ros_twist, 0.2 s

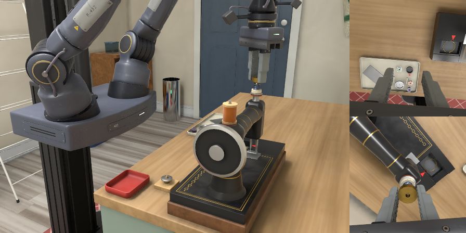R 611 -10 275, 0 0 -100, -79 61 0, 27. L 563 218 307, 1 0 -100, 0 -100 0, 42. Base. Camera 814 -787 434, -47 82 -32, 87 49 -1

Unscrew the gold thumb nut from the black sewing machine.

right_twist: {linear: {x: 0.000, y: 0.002, z: 0.000}, angular: {x: 0.01, y: 0.02, z: 1.54}}
right_gripper: {position: 0.017}
left_twist: {linear: {x: 0.000, y: 0.000, z: 0.000}, angular: {x: 0.00, y: 0.00, z: 0.00}}
left_gripper: {position: 0.042}
cmd_vel: {linear: {x: 0.000, y: 0.000}, angular: {z: 0.00}}
